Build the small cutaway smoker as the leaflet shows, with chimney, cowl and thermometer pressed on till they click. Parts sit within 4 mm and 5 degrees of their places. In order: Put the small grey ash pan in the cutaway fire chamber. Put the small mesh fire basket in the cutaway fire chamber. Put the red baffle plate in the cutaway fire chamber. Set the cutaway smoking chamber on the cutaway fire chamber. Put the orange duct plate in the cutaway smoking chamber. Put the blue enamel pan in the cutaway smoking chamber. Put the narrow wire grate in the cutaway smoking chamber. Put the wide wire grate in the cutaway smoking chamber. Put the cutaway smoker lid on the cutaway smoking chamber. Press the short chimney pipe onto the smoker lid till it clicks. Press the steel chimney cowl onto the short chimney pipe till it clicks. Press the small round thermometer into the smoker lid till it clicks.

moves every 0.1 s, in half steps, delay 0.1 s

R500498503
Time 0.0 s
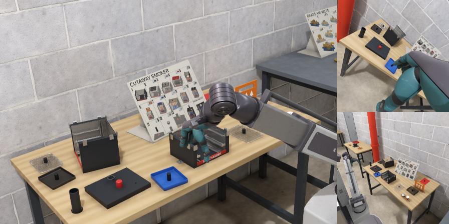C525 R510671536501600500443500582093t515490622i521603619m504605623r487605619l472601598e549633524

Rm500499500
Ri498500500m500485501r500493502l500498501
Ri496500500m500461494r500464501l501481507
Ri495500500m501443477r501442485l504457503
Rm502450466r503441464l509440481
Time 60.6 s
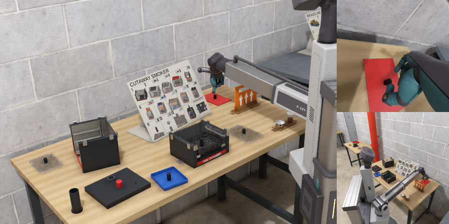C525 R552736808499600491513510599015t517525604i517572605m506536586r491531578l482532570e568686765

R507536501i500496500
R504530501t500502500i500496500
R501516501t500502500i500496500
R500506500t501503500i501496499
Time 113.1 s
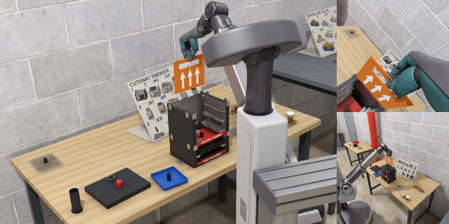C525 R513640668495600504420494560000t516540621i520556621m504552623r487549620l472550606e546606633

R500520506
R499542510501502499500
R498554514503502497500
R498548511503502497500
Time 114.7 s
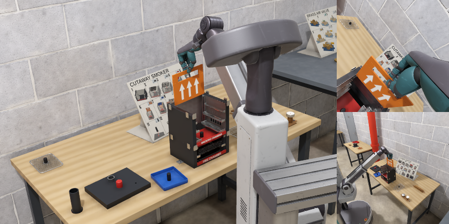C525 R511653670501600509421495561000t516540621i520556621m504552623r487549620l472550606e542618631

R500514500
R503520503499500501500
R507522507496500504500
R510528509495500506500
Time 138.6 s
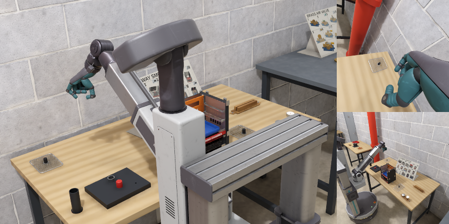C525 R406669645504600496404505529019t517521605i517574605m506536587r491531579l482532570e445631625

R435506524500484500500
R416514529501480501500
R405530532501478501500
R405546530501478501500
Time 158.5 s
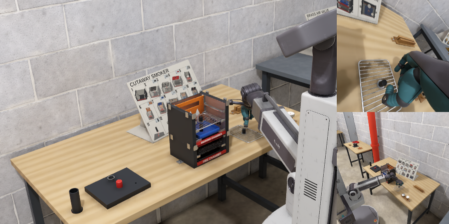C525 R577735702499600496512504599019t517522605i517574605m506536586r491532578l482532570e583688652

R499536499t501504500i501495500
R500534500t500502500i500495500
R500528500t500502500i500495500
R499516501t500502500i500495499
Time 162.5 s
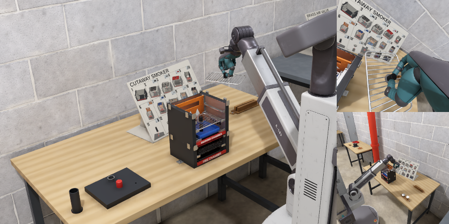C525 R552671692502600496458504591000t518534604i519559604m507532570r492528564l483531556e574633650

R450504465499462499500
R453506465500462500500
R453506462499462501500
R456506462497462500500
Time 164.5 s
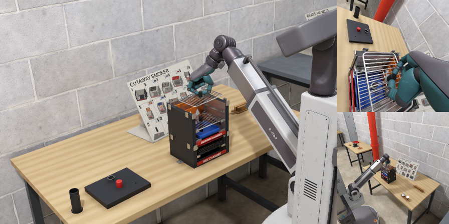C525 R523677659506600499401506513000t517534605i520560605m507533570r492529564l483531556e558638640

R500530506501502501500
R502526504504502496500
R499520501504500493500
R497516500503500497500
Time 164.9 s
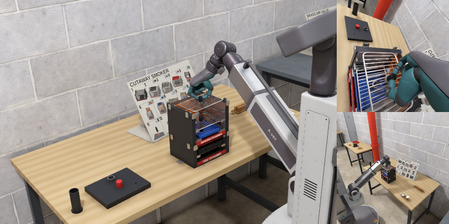C525 R523683659507600500401506515000t517534605i520560605m507533570r492529564l483531556e559643640

R496514499
R497514500499500501500
R500514503496500504500
R504512504493500507500
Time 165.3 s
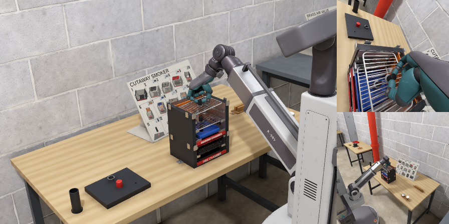C525 R523687659507600500401507514000t517534605i520560605m507533570r492529564l483531556e558646639

R504508504
R501502501497500503500
hold
hold
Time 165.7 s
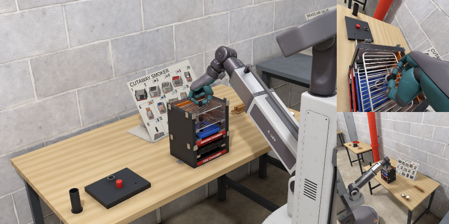C525 R523688659503600497401504514000t517534605i520560605m507533570r492529564l483531556e560648640

R500508503
R500516503501500501500
R500522503504500504500
R499522501509500508500
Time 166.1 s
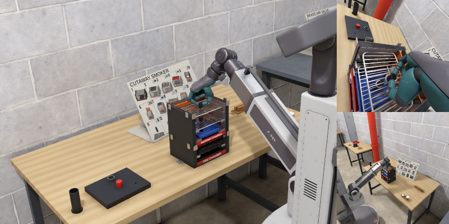C525 R523690659503600498401503514000t517534605i520560605m507533570r492529564l483531556e560650640

R501520499
R504516498
R501512501496500496500
R499508504491500492500
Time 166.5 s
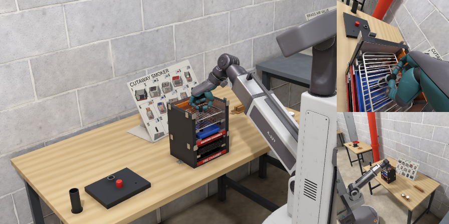C525 R523694659500600502401499514000t517534605i519560605m507533570r492529564l483531556e562654638

R499504504493500493500
hold
R499502501
hold
Rt501504498i501493496
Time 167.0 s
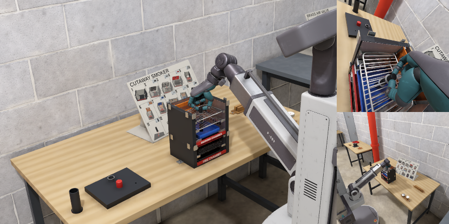C525 R523695659503600498401504514000t517534604i519560605m507533570r492529564l483531556e560654640

Rt500501499i500498499r500500499
Rt500499500i500501500r500500499
Rr499500500
Rt500499500r499500500
Rt500499500i500501500r500500499
Rt500496500i500503501m500500501r500500501l500500501
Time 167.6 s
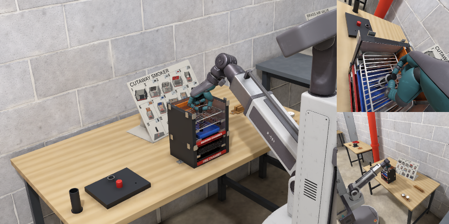C525 R523695659503600498401504514000t517533605i519561605m507533570r492529564l483531556e560654640

Rt499493500i499508501m500501506r500500503l500499504
Rt500491501i498509500m500502511r500499506l500500508
Rt500491501i498510499m499502511r499501509l500500505
Rt499491502i498509499m499502509l500501508
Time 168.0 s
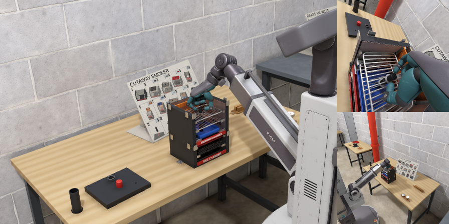C525 R523695659503600498401504514013t517524605i518570606m507534578r492529569l482531562e560654640

Ri499507499m500502506l500501505
Ri499504500r500501503l500501502
Rm500501502r500501503l500501502
R500498503l500501502
R501484501l500500504
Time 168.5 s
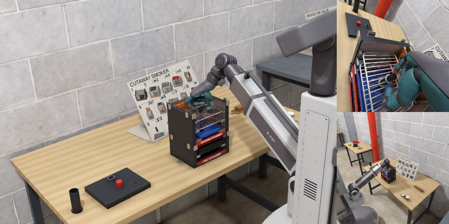C525 R523695659503600498401504514025t516517607i516578605m507536586r491530576l482532567e560654640

R500464500l500500503
R499436501
R492418500500502500500
R464426494500506500500
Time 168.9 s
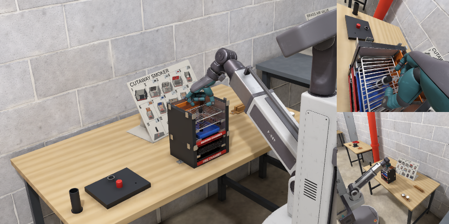C525 R523688659503600498401504514025t516517607i516579605m506536586r491531578l482532570e560648640

R430446488500510500500
R407472480500512500500
R398490475500512500500
R397500468499514501500
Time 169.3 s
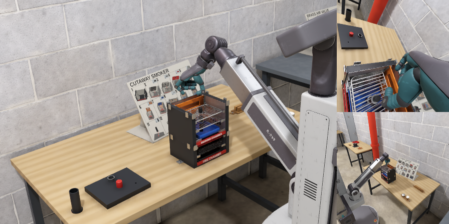C525 R511676657504600498402504520025t516517607i516579605m506536586r491531578l482532570e549637638

R398502463499514501500
R400506458501514501500
R402510453501514501500
R409520449501514501500
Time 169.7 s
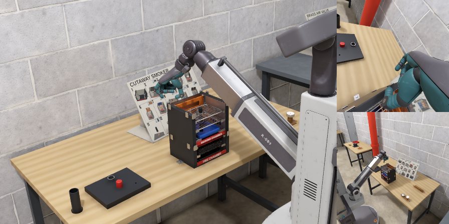C525 R489676649504600497405505530025t516517607i516579605m506536586r491531578l482532570e530637630

R413530447501514501500
R418544444499512501500
R425554442499512501500
R434564445500512500500
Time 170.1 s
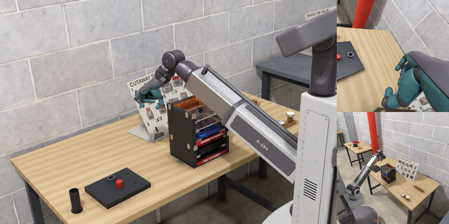C525 R471682637504600497408505539025t516517607i516579605m506536586r491531578l482532570e514642618

R441570446501510501500
R445574447501510501500
R448576444499510501500
R451576441499510501500
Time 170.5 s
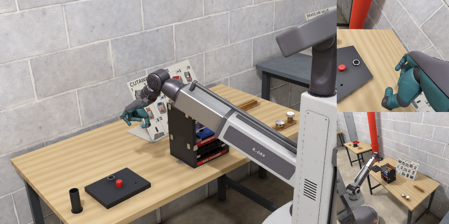C525 R458696626504600498411505546025t516517607i516579605m506536586r491531578l482532570e502654606

R454576441500508500500
R455576440500508500500
R456576438500508500500
R460574437501510501500
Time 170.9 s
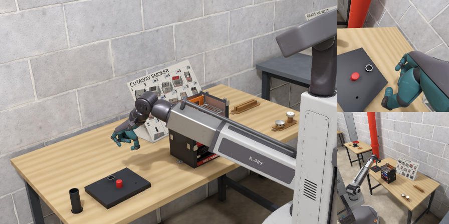C525 R447713613504600497415505552025t516517607i516579605m506536586r491531578l482532570e493668594

R465570441500510500500
R474556452499506501500
R482540467499504501500
R492522482
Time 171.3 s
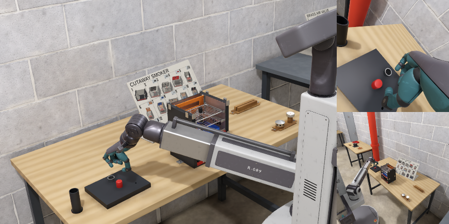C525 R440727600504600497418505557025t516517607i516579605m506536586r491531578l482532570e487680582

hold
hold
R500498503500500500500
R501500501t500502499i500498500
R509512502500498500500t501505498i501495500
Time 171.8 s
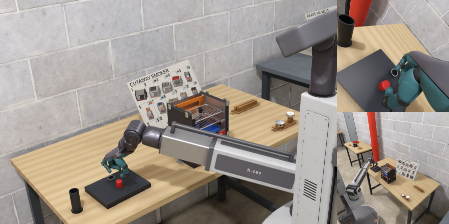C525 R439730598504600497419505558025t516517607i516579605m506536586r491531578l482532570e486682580

R516524501
R514534502500498500500t501504498i501495500
R507538501t500504499i500495500
R503534503t500504499i500495500
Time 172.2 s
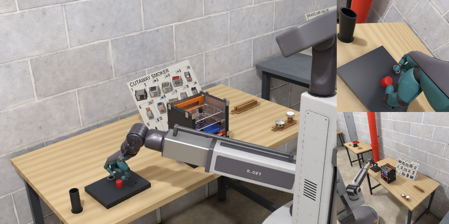C525 R441734598504600497418504557018t517522605i517574605m506536586r491531578l482532570e488686579

R501526501t500504500i500495500
R501516501t501503500i501495500
Rt501502500i501495499
R500500503t501503500i501495499
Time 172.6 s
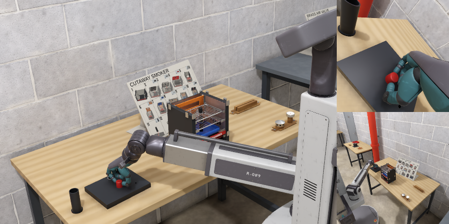C525 R441740597504600498418505557010t517527604i518567606m506536586r491531578l482532570e488691579

Rt500503500i500500499
Rt500503500
Rt500504498i501494497r500500499
Rt501515492i503481490m500499497r500499497l501500498
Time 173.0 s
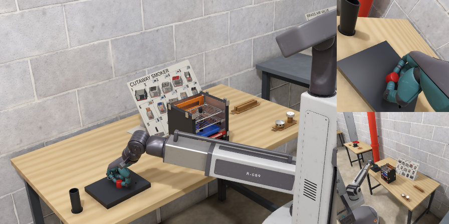C525 R441740598504600498418505557007t518530604i518566605m506536586r491531578l482532570e488691579

Rt503525485i506474481m500498496r500499496l501499496
Rt503528483i504473478m500498496r500499496l502499496
Rt504530480i503473477m500498496r500499496l502499496
Rm500498496r500499496l502500496
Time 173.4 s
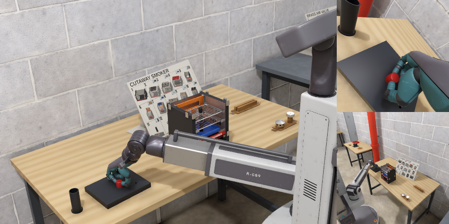C525 R441740597504600497418505557003t516530604i519563604m506534582r491530575l483531566e488691579

Rm500499496r500499496l501499496
Rm500499496r500499496l501499496
Rm501499496r500499496l500500497
Rm501499496r500499496l500500498
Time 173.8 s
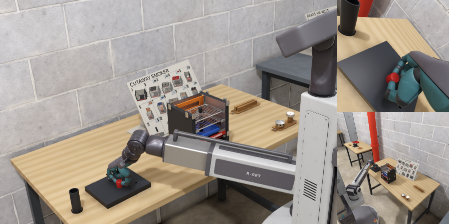C525 R441740598504600497418505557002t516531605i519563605m506533577r492529570l484530560e488691579

Rm500499496r500499496l500500498
Rm500499497r500500496l501499505
Rm500500498
hold
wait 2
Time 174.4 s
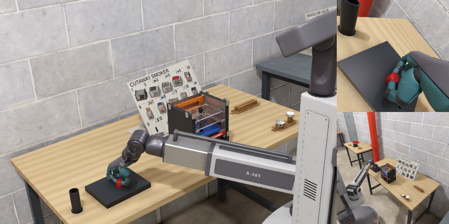C525 R441740598504600497418505557001t516531605i519563605m507532572r492528568l483529561e488691580

hold
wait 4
R501492501
R501484501
R500464503
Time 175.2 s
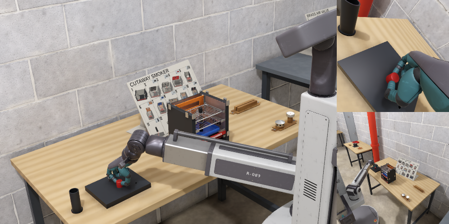C525 R441740598505600497418505557001t517531605i519563605m507532572r492528568l483529562e488690580

R502446504
R509426514
R515410525
R526402540
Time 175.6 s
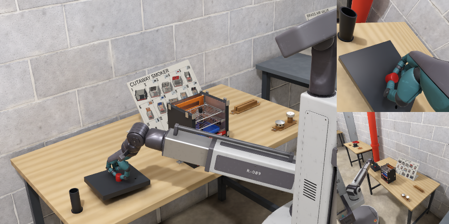C525 R442731598504600497418505557001t518531606i519563605m507532572r492528568l483529562e489683580

R535406551
R542408558
R544408559
R544408556500502500500
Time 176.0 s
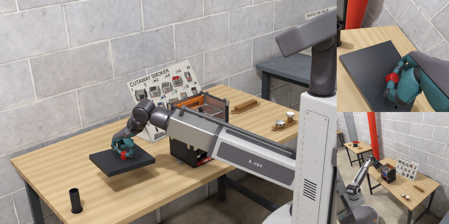C525 R448712608504600497418505557001t518531606i518563605m507532572r492528568l483529562e494667588

R545410555
R546410553
R548408555
R549408553
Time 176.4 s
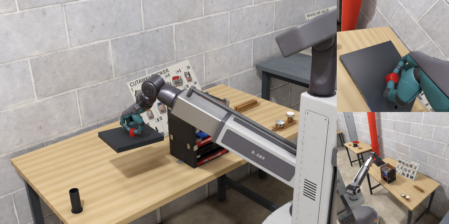C525 R457694619504600497418505558001t518531606i518563605m507532572r492528568l483529562e501652598

R553410551503502500500
R556410551
R559414551
R565424554500502500500
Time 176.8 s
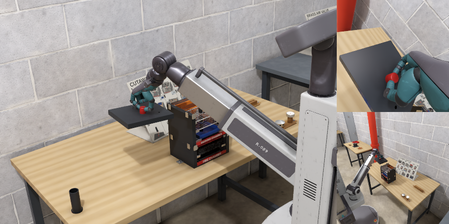C525 R468676630504600497419505558001t518531606i518563605m507532572r492528568l483529562e510636606

R572436555
R583458560
R589480560
R596498558500502500500
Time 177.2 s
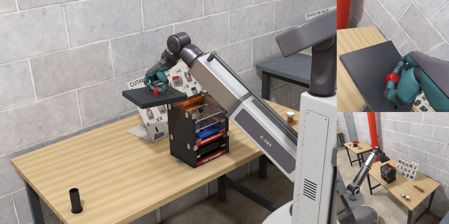C525 R483663641504600497419505559001t519531606i518563605m507532572r492528568l483529562e522625616

R597506554
R600512548
R598514544501502499500
R592512536
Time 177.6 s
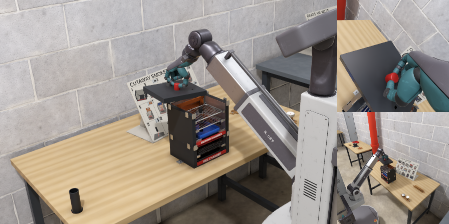C525 R503665652503600497420505559001t519531606i518563605m507532572r492528568l483529562e539627625

R580512528
R563508520
R544504514500502500500
R523500507
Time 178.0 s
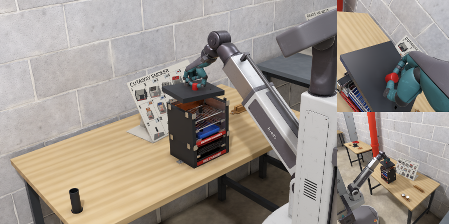C525 R520668658504600497420505560001t519531606i518563605m507532572r492528568l483529562e554631628

R507498504
hold
hold
R501502501501494499500
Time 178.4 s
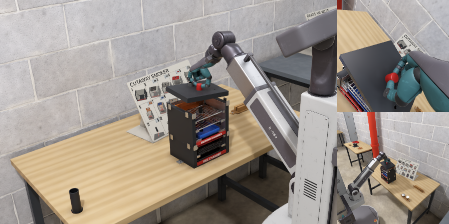C525 R523669659504600497421505561001t519531606i518563605m507532572r492528568l483529562e556631629

R501510501500488497500
R501514501497486497500
R500512503497486497500
R500506503
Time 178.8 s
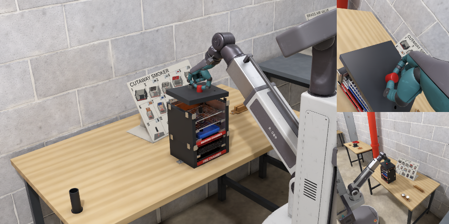C525 R523671658506600496417507555001t519531606i518563605m507532572r492528568l483529562e556633631

R501498501500496500500
hold
hold
R499496501
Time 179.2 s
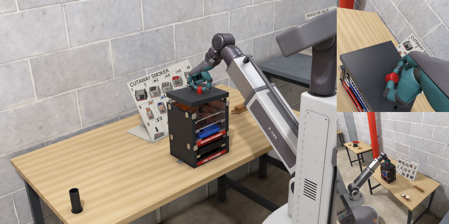C525 R524672659507600496415508552001t519531606i518563605m507532572r492528568l483529562e556634632

hold
R499498501501500501500
R500500500501498501500
R500506500
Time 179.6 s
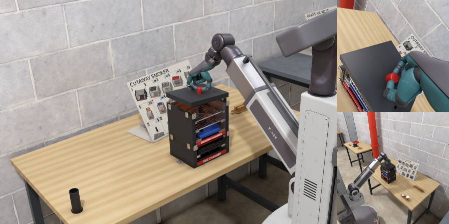C525 R523673659507600496415508552001t519531606i518563605m507532572r492528568l483529562e556634632

R500514503
R500520503
R500520500
R500518500
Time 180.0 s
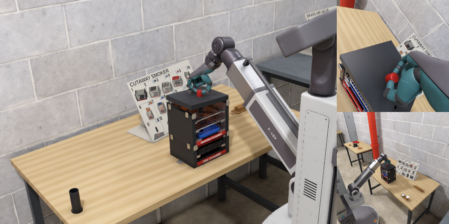C525 R523676659507600496414508551001t519531606i518563605m507532572r492528568l483529562e556637632

R500516503
R500512503
hold
hold
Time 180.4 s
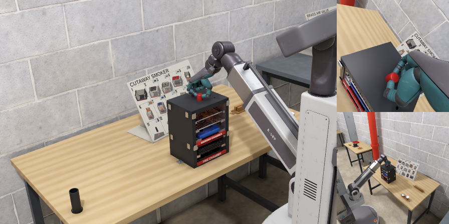C525 R523680659507600496414508551001t518531605i518563605m507532572r492528568l483529562e557641631

R501506501500500500500t502516491i503484490r500500498l500500501
Rt500501500i500501500r500500499l500500499
Rt500499500r500500501l501500500
Rr500500501l501500500
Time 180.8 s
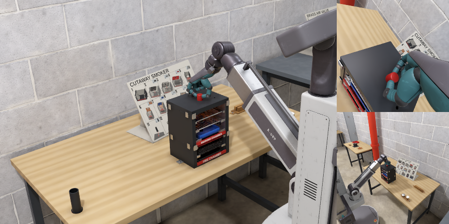C525 R523680659507600496414508551003t519531605i519565605m507532572r492528568l482528561e556641631

Rt499499500i499500500
Rt500499500r500500499
Rt499494501i499504500m500500501r499500500l500500501
Rt497491499i499509500m500502507r499500503l500501503
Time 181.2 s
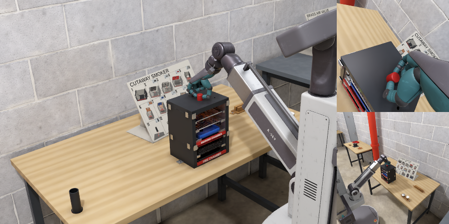C525 R523681658507600496414508551005t519529605i518566605m507532572r493528568l483528562e557641631

Rt498490500i499512500m499502509l500502505
R499500501t499491501i499510501m499503509r500501503
Rt498490505i498509506m499503508r500501503l501501503
Rt498493505r500501503l501501502
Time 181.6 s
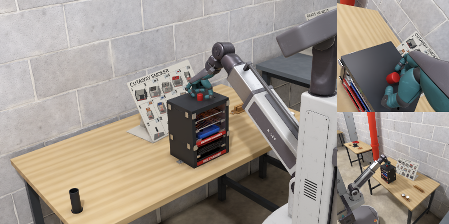C525 R523681658507600496414508551024t517518606i516579606m506534582r492529573l482530566e557641631

Ri499503504r499501503l501501502
Ri500501502l501501502
R500492503m500500501r500501502l500501502
R500474503r500501502l500501502
